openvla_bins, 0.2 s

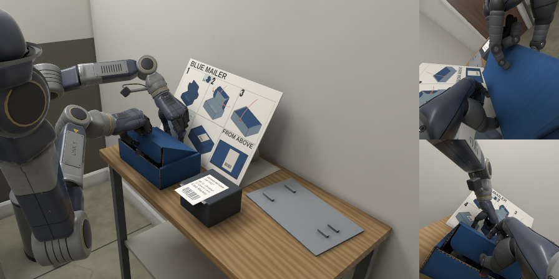R -197 -11 1064, 33 56 76, 66 -71 24, 23, tips 15 20 124, 16 72 125, 6 44 70, -10 41 62, -21 39 56. L -111 -10 1159, 15 86 50, -63 -30 71, 32, tips 17 -14 125, 15 -79 126, 6 -43 75, -10 -40 66, -21 -39 60. Base. Camera 1402, 4 -89 -46

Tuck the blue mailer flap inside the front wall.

129 133 131 128 129 128 21 128 128 128 128 128 128 128 128 126 128 128 127 128 128 127 128 128 128 128 128 128 83 127 128 127 128 128 128 128 128 128 128 128 128 128 128 128 128 128 128
